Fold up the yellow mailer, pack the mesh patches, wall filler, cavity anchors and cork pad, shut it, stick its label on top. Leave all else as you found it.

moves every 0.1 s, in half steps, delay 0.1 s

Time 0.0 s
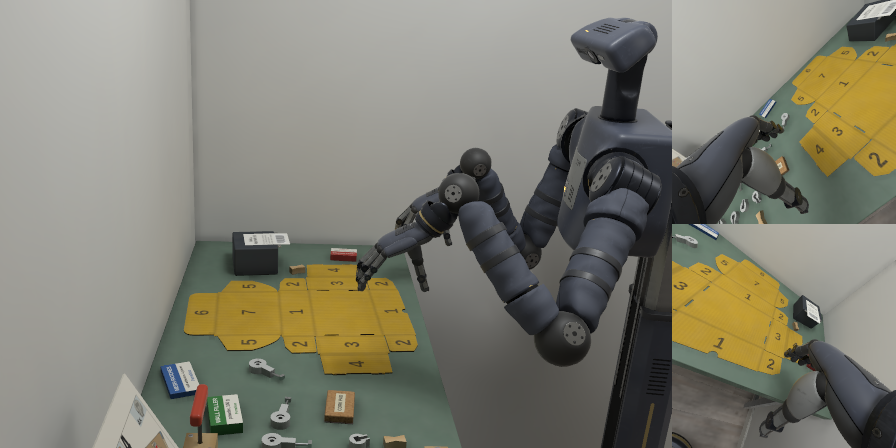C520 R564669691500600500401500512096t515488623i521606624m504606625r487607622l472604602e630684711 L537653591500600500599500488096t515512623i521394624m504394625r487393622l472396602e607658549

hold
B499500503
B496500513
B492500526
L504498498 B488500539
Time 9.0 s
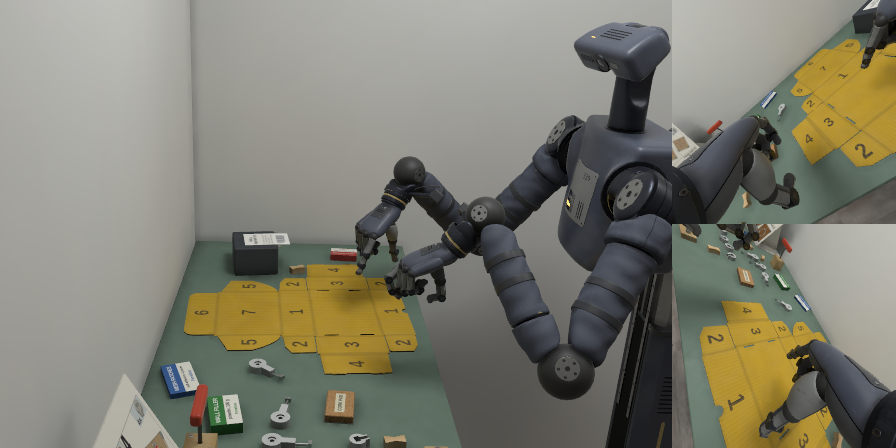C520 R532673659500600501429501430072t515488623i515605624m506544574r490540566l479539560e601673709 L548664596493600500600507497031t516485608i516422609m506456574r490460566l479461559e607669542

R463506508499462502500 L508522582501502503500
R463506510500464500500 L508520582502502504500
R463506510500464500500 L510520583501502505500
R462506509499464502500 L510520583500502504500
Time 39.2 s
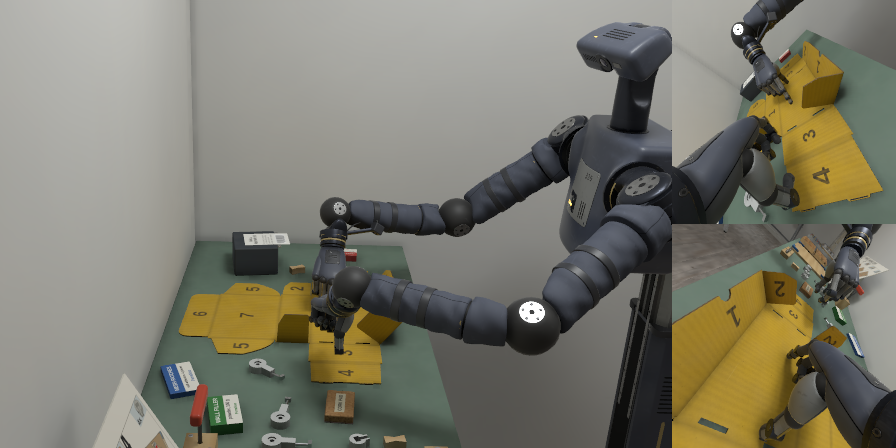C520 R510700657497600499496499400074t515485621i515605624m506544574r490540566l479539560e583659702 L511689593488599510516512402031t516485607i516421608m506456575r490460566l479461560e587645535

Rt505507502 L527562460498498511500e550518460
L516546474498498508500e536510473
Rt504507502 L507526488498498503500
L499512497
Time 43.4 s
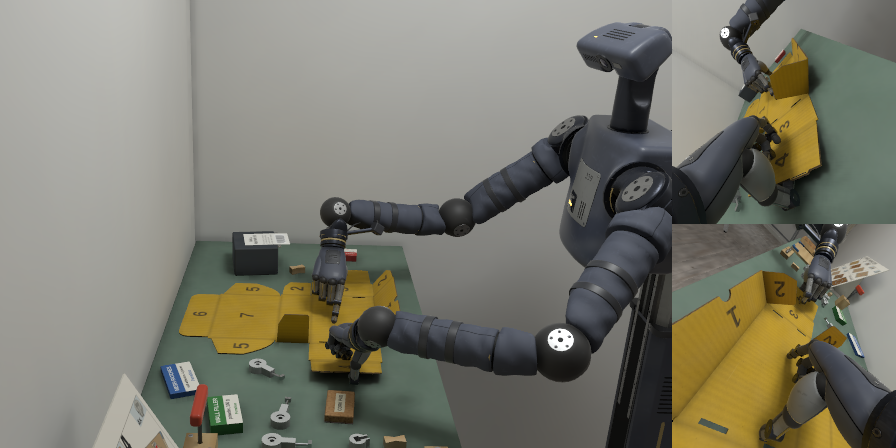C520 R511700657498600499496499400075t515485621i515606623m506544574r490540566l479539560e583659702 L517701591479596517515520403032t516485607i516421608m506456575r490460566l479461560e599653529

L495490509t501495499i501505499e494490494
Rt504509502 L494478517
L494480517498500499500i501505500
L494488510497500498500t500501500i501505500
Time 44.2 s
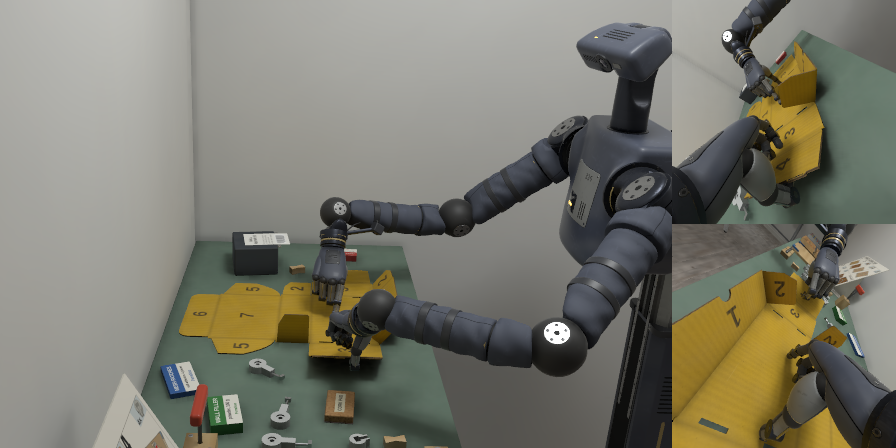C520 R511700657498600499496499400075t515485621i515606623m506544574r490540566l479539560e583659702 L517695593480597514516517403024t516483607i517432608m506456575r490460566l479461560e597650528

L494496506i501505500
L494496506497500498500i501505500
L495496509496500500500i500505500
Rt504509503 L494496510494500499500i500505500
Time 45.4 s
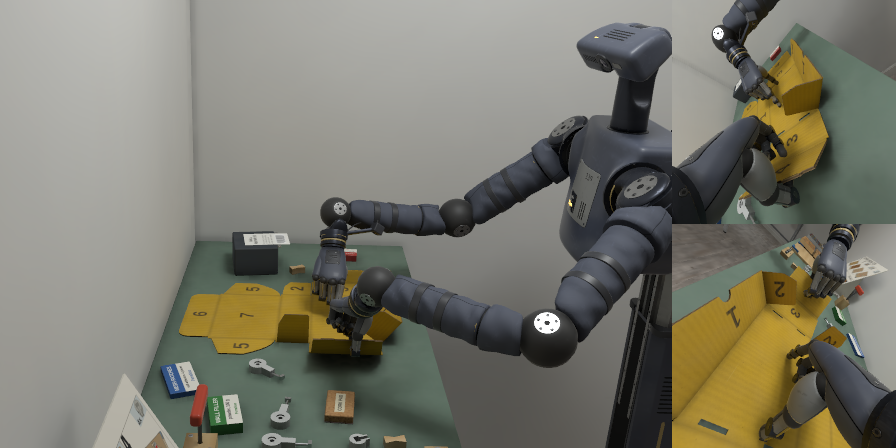C520 R511700657497600499496499400075t514485621i515605624m506544574r490540566l479539560e583659702 L517691598481598504516507402015t516481607i519447607m506456574r490460566l479461559e593647530

Rt504508502 L494454517498500499500i501504498m500500497r500500497
Rt504507501 L493452524t501494499i501505499m500500497r500500497l501499497
L494458534498500499500t501494499i501505500m500500497r500500497
L493464538496500500500t500494499i500505499m500500497r500500497l500500498
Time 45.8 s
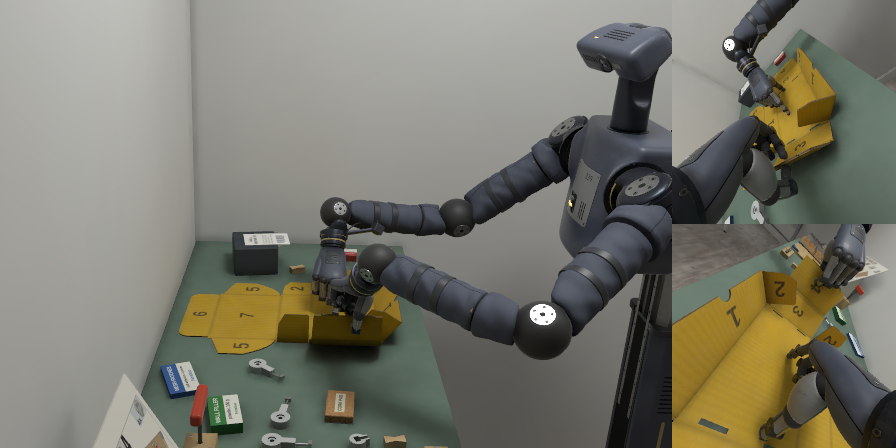C520 R511700657497600499496499400074t514485621i515605623m506544574r490540566l479539560e583659702 L517681601481598504516507401004t517473605i520453604m506456570r490460562l479460556e590644530

Rt505508502 L493468545494500499500t501493498i501506498m500500497r500500497l500500498
L493474550t501493498i500505497m500500497l500500498
Rt504508502 L493480554496500500500i500506496m500500497r500499497l500499498
L493482554494500499500t500495497i501507494m500500497l500499498
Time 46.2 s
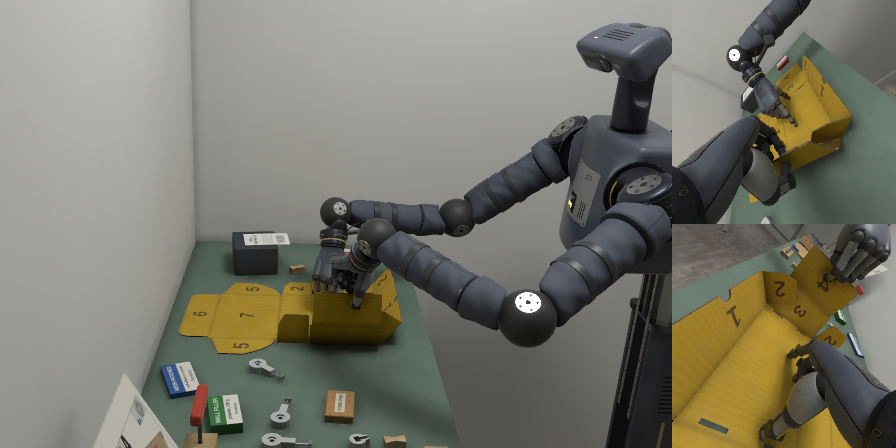C520 R511700657498600499496499400075t515485621i515606623m506544574r490540566l479539560e583659702 L517674611482598501516504401000t518468607i520453607m506456566r490460559l479460553e585641535

L492488551494500499500e473484533
L493494545m500499498r499499499l500499499e479488527
L494498513
L494502480503500499500
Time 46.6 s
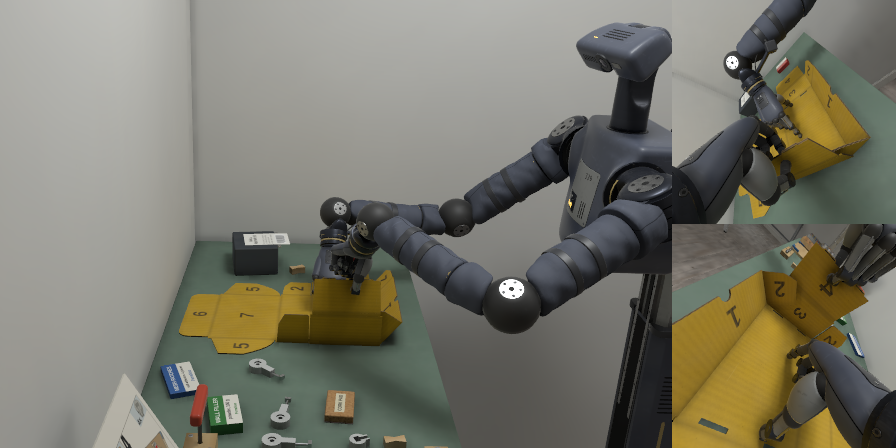C520 R511700657498600499496499400075t515485621i515606623m506544574r490540566l479539560e583659702 L517672620482598497516500401000t518467607i520453607m506455563r490459557l478459551e580639541

L495506455507500500500i502509492r500498499
L494510445509498501500
L494516445507498500500i502508493
L494522449507500500500
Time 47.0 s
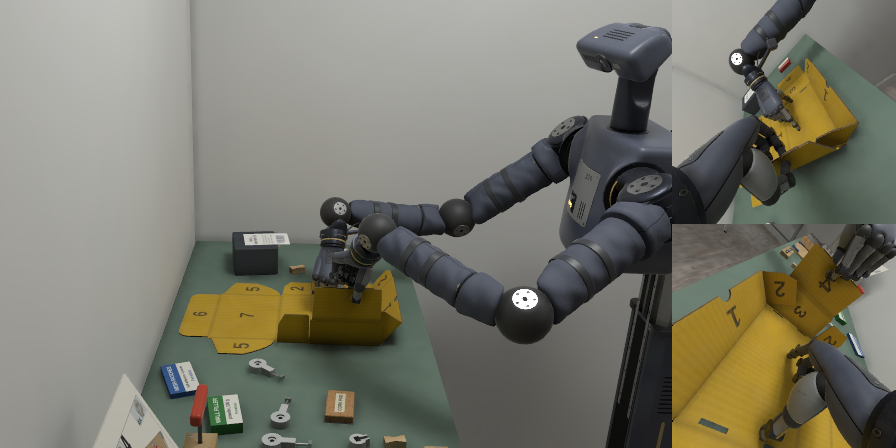C520 R511700657498600499496499400075t515485621i515606623m506544574r490540566l479539560e583659702 L517673611481598502516505401000t518467607i520452607m506455563r490457556l478458551e584640536

L494522456
L494518464503500499500
L492512479
hold
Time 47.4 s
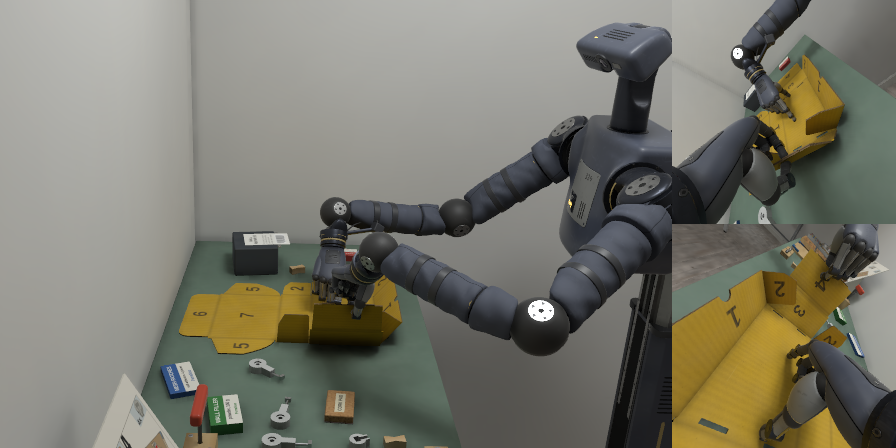C520 R511700657498600499496499400075t515485621i515606623m506544574r490540566l479539560e583659702 L517677603481598506516509402000t518467608i520451607m506455563r490457556l478458551e589642530

L492502498
hold
L492504498t499497497
Rt504509502 Lt499498500i501506499
Lt501507509i498489514m500500502r500500501
L493504500t498524516i495463520m500503504r500501502l500501501
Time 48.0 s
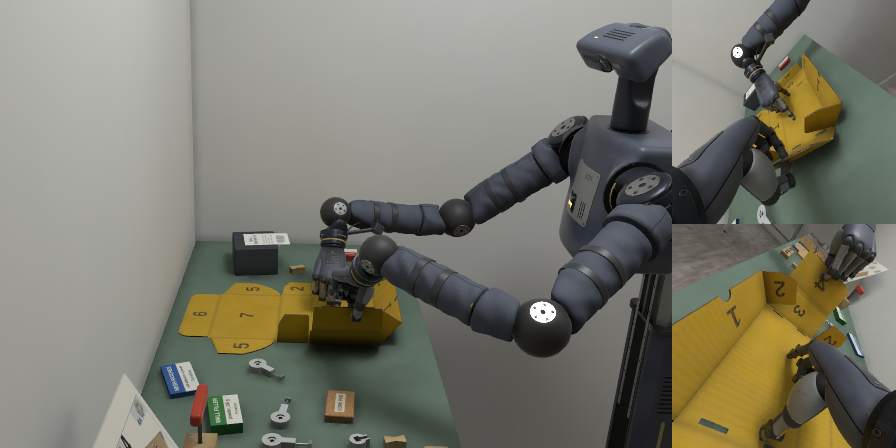C520 R511700657498600499496499400075t514485621i515606623m506544574r490540566l479539560e583659702 L517677602481598506516509402000t518468608i520452607m506455563r490457556l478458551e590643530

Lt497537514i495448515m500500507r500502506l500501503
L493506503501500498500t499532507i498455502m500501509r500502508l500501505
Lt500519500r500501504l501501504
Lt500510498m500500504r500500502l501502504
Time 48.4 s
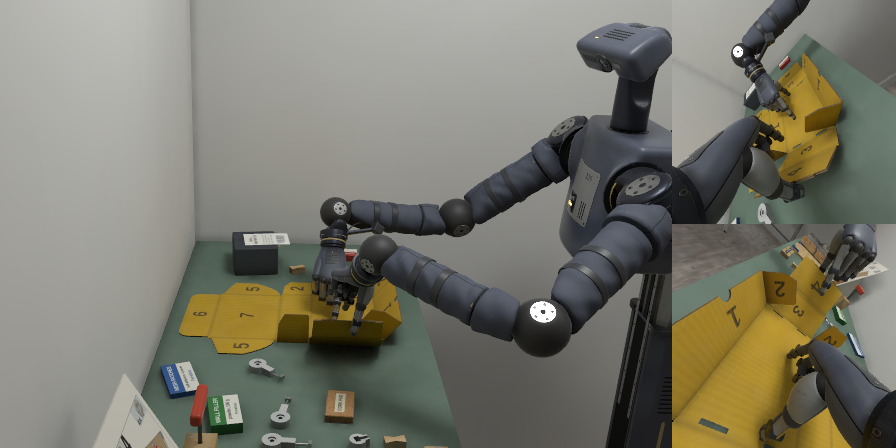C520 R511700657498600499496499400075t514485621i515606623m506544574r490540566l479539560e583659702 L517677602481598506516509402058t515502625i515403626m506456570r490459561l478459554e590643530

Lr500500502l501502503
hold
Lr500500502l500500502
Lr500501501
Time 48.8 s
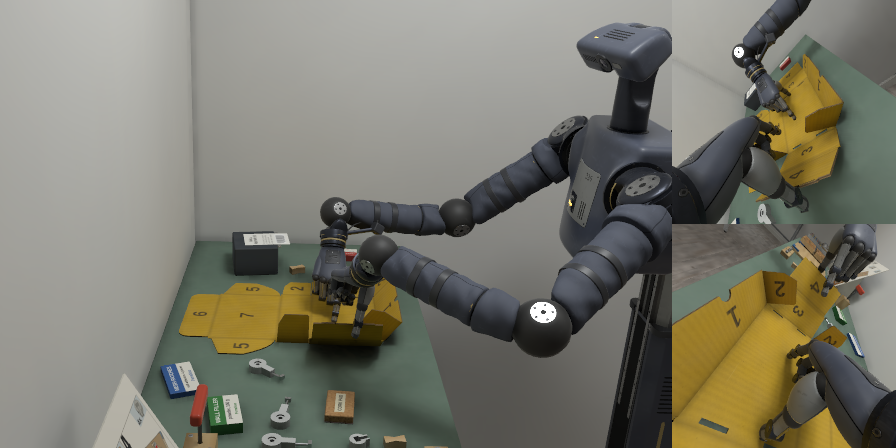C520 R511700657498600499496499400075t514485621i515606623m506544574r490540566l479539560e583659702 L517677602481598507516510402072t515512623i515394624m506456574r490459565l479462559e590643530

hold
hold
Rt504509503
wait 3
Rt504509502
hold
Rt504508502
hold
hold
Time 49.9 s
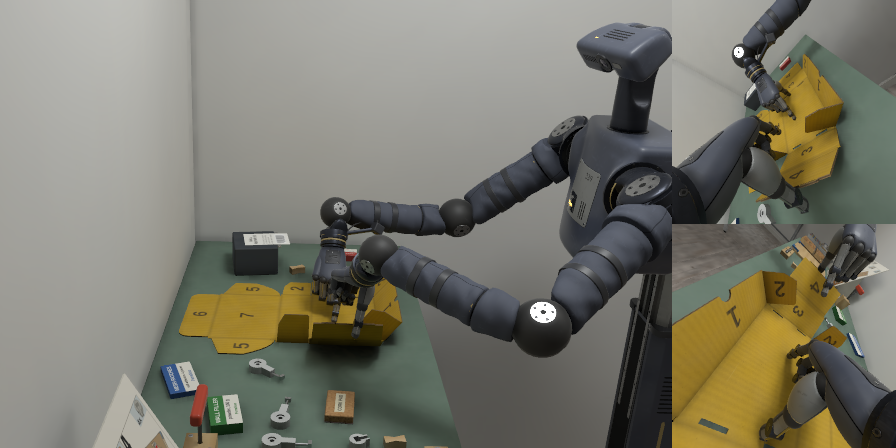C520 R511700657498600499496499400075t514485621i515605624m506544574r490540566l479539560e583659702 L517677602481598507516510402072t515512623i515394624m506456574r490460566l479461560e590643530

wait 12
Rt502517504i502483504 L494478499497502498500
Rt501516503i500487502 L494452494494504494500
Rt501515503i500488502 L493444493493506493500
R509548505 L492454498494504494500
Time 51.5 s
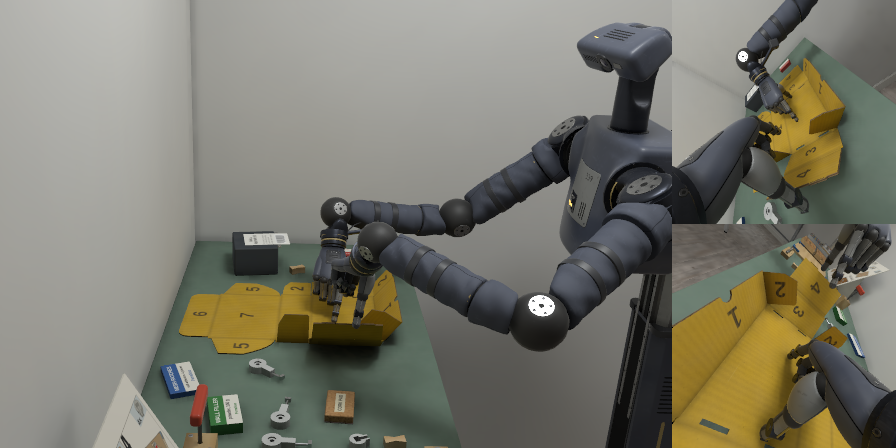C520 R511700657498600500496500400074t513485621i513606623m506544574r490540566l479539560e583659702 L517670601483598504514507401072t515512623i515394624m506456574r490460566l479461560e588640530

R504526505 L489474510496502495500
R501498505499502495500 L490494524
R496460502498504496500t503515503i503484504r500500499 L490502539499502497500
R496422502498506499500t502526502i502472502m500500497r500500497l500500498 L495496551498502499500e477492530
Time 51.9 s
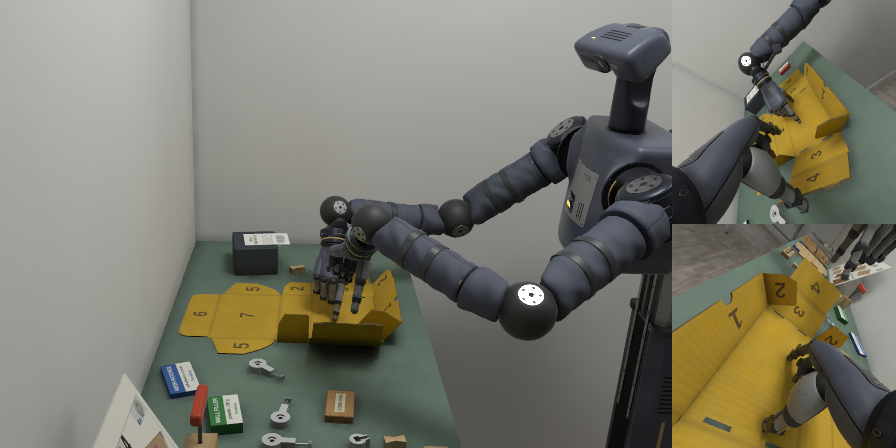C520 R511699658500600500495500400059t514496624i514597625m506544574r490540566l479539560e584659703 L516665604486599502513504401072t515512623i515394624m506456574r490460566l479461560e584636532

R501398505500508500500t502535499i502465498l501500497 L498492560498502499500e473488537
R512408512500514500500t500497499i500505499m500500501r500500501l500501500 L498494564498502499500
R519444519500518500500r500500502l500500501 L495498553
Rm500500502 L498502527
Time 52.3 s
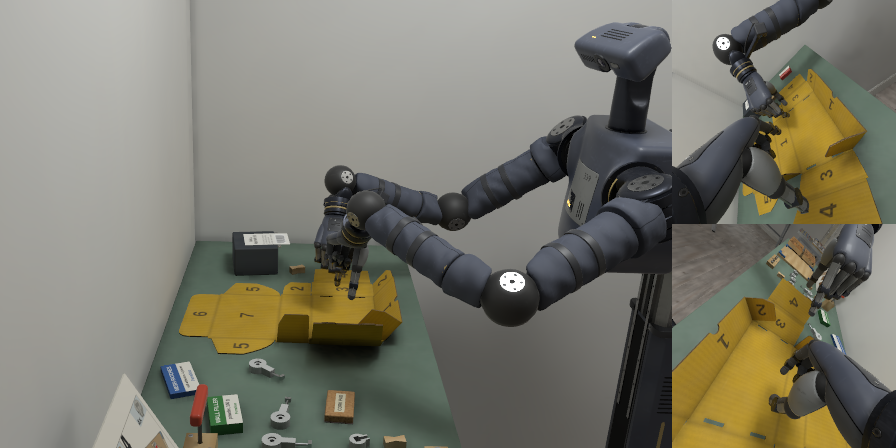C520 R512680659499600500487500401031t516515625i516579626m506543573r490540565l479539558e582656706 L515664616487599501511502401072t515512623i515394624m506456574r490460566l479461560e579634540

Rl500500501 L499502506500500500500
Rt500497500 L501500498
R502500497i500501500
hold
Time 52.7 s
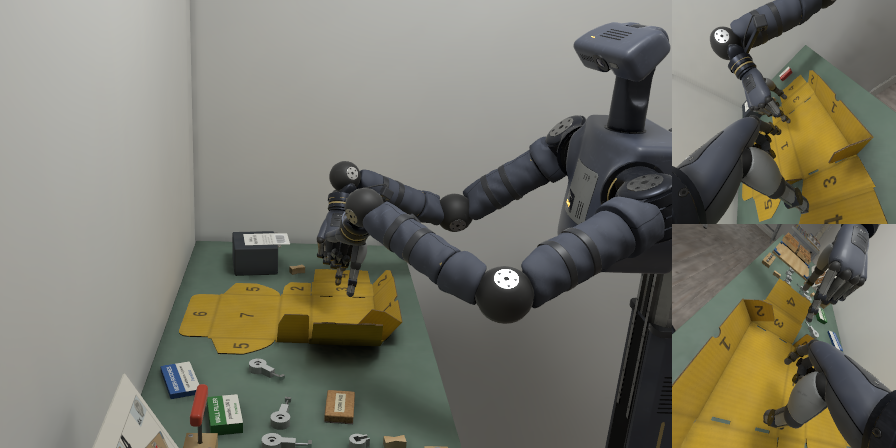C520 R513679661500600500484500401052t515501624i515593625m506543574r490540566l479539560e584657708 L515664618487599501511502401072t515512623i515394624m506456574r490460566l479461560e578634542

hold
R518498516500510500500 L502496520
R536496529500522500500 L502494539499500497500
R551500543500532500500 L501492557498502496500
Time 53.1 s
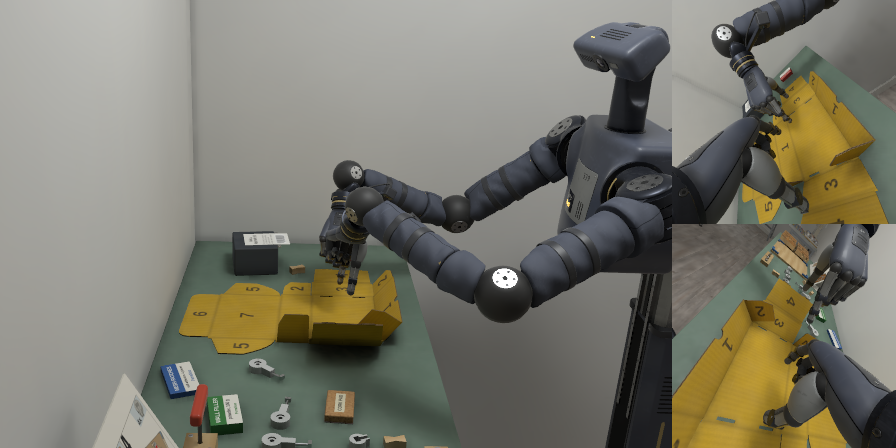C520 R516679663500600500479500402053t515500624i515593625m506543574r490540566l479539560e585659709 L515663621487599501511502401072t515512623i515394624m506456574r490460566l479461560e577634543

R559506550498536499500 L498494564
R563510550498538499500 L497504566498502499500
R562508548500538500500 L497516559498502499500
R562508545500536500500 L496534542
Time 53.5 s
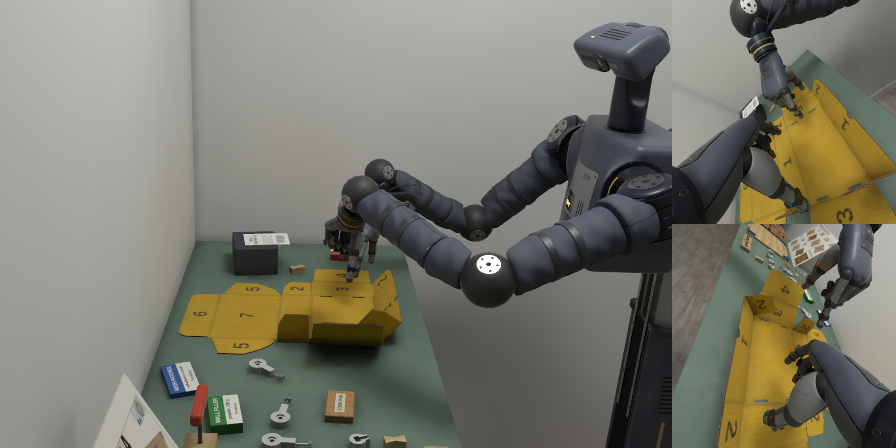C520 R529680673500600500454499411053t515500624i515593625m506543574r490540566l479539560e599668719 L515663634489599499509500400072t515512623i515394624m506456574r490460566l479461560e573633553

R563508546501536498500 L498552522
R562510548501536498500e580526526 L499564509
R562508548501538498500 L501564503500500500500
R562508548501538498500 L502556501
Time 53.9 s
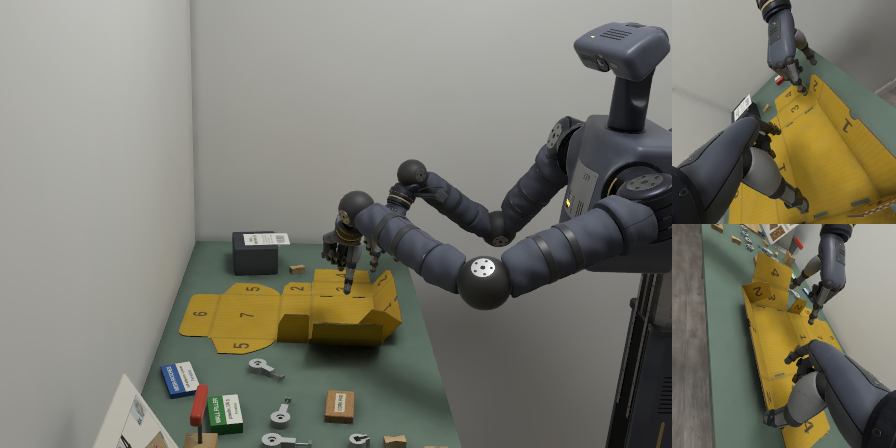C520 R542681683500600500432499427053t515500624i515593625m506543574r490540566l479539560e617674726 L514675639490599499509500400072t515512623i515394624m506456574r490460566l479461560e573637559

R561508546500536500500 L501550498
R552508541500530500500 L501538498
R541506532501524498500 L501526498
R523502516501514498500 L500512500
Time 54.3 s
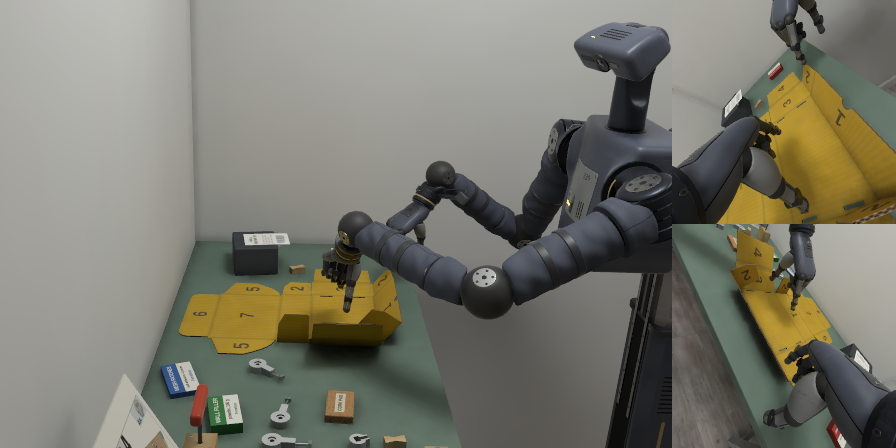C520 R554683692499600500416499446053t515500624i515593625m506543574r490540566l479539560e634677730 L515684639490599499509500400072t515512623i515394624m506456574r490460566l479461560e575642560

R507502504
hold
hold
hold
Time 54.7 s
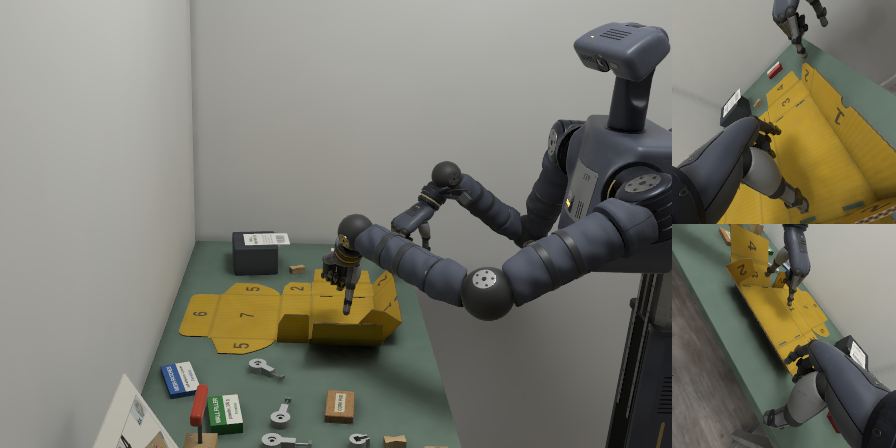C520 R556683693500600500413500450053t515500624i515593625m506543574r490540566l479539560e638677730 L515685639490599499509500400072t515512623i515394624m506456574r490460566l479461560e575643560

hold
L501498498
L504496498
hold
L503498499
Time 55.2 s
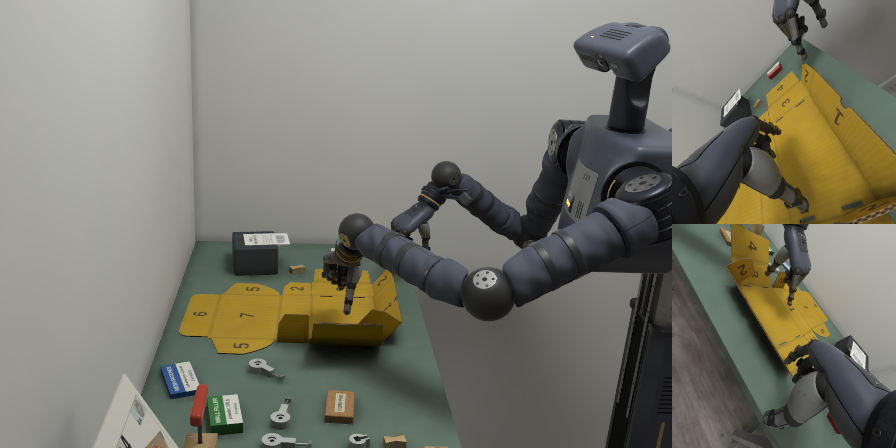C520 R556683693500600500414500450053t515500624i515593625m506543574r490540566l479539560e638677730 L515684638490599499509500400072t515512623i515394624m506456574r490460566l479461560e575642559

hold
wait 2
L500520500
L497544501e504510505
L497560501
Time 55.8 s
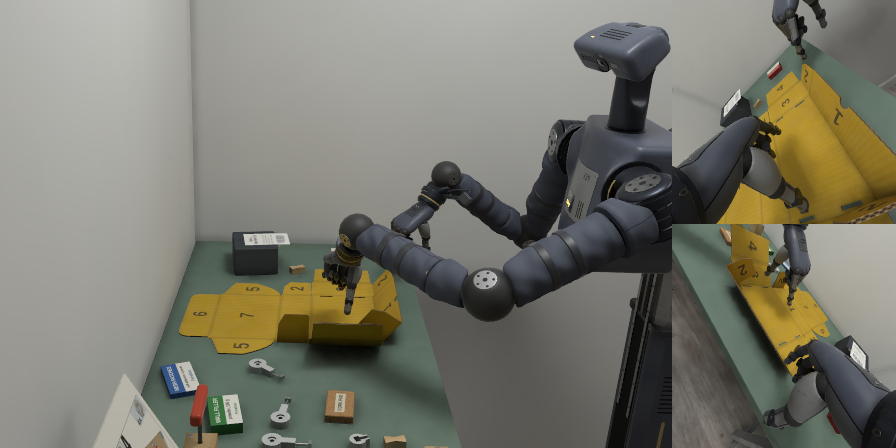C520 R556683693500600500414500450053t515500624i515593625m506543574r490540566l479539560e638677730 L515686638490599499509500400072t515512623i515394624m506456574r490460566l479461560e575643559

L496562500
L498554499
L500538500
L502528501
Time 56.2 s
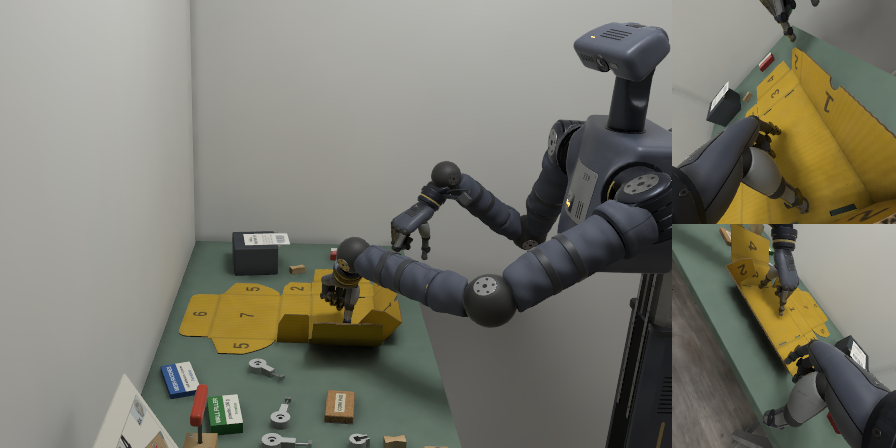C520 R556683693500600500414500450053t515500624i515593625m506543574r490540566l479539560e638677730 L514698638490599499509500400072t515512623i515394624m506456574r490460566l479461560e577647562

R500502500 L502526501
R498524499500504500500 L501526498
R494546499500508500500 Lt501497501
R487550499500516500500e522518471
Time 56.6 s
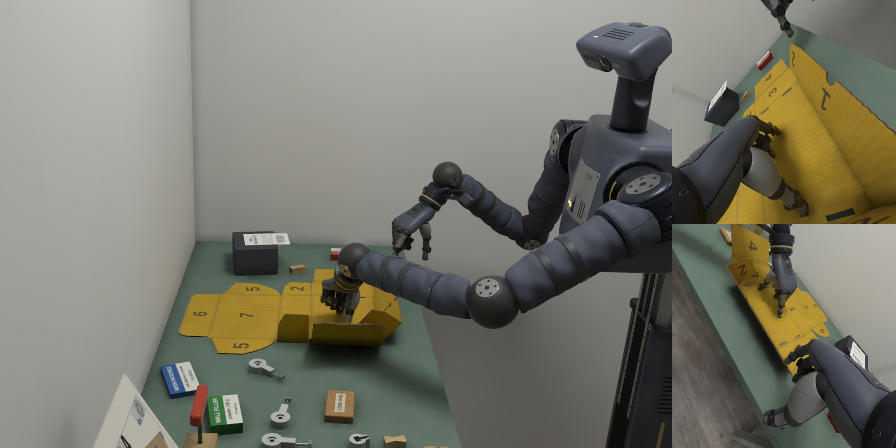C520 R556685693500600500413500451053t515500624i515593625m506543574r490540566l479539560e639677730 L515700639489599500509501400074t514515622i514395624m506456574r490460566l479461560e577648563

R478538498500520500500 Lt501496502
R460512497500518500500 Lt502495502
R445490494500516500500 Li502499500
R438482495 Lt502495502
